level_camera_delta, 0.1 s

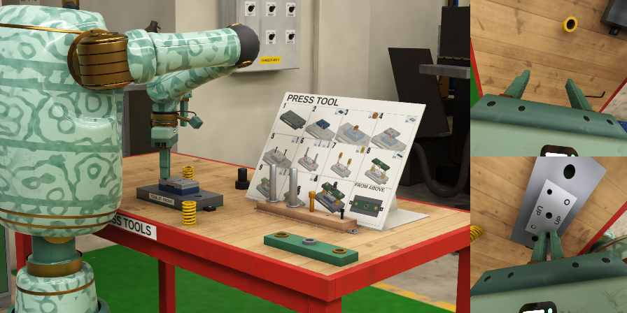R -176 367 1796, -1 100 -1, -11 -1 -99, 9. L -181 280 2082, 0 100 0, -73 0 -69, 72. Base. Camera 439, 0 18 98, 100 0 0

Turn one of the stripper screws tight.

R502499500500499499511 L501500500 B500500500
